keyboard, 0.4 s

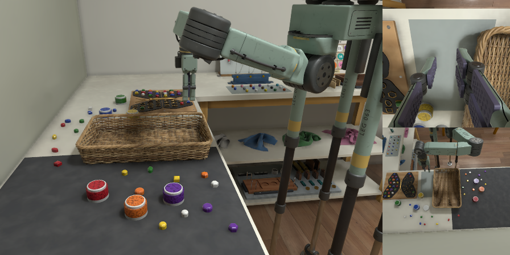R -10 321 1041, -1 100 0, 12 0 -99, 28. Base. Camera 437, 0 40 92, 100 0 0

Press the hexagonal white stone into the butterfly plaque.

> d16 r1 s98
